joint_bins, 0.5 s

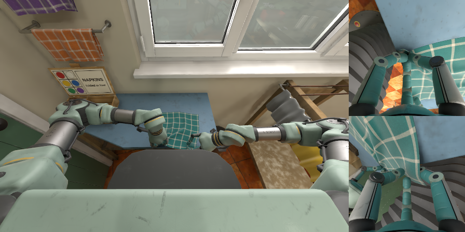R joints 62 54 -106 129 -139 36 53, 324 -83 24, 9 67 -74, -91 -25 -34, 12, tips 0 -14 147, 13 8 146, -12 7 146. L joints 66 27 -96 122 -151 106 78, 346 79 14, 0 0 -100, 97 26 0, 1, tips 0 11 144, 7 -2 144, -7 -3 144. Torso joints 375. Base. Head 0 54. Camera 98 -1 619, 58 0 -82, 0 -100 0

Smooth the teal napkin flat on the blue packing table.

129 130 127 128 130 127 126 0 128 134 128 124 125 128 133 125 128 128 128 128 128 128 128 128 0 128 128 128 128 128 128 128 128 128 128 128 128 128 128 128
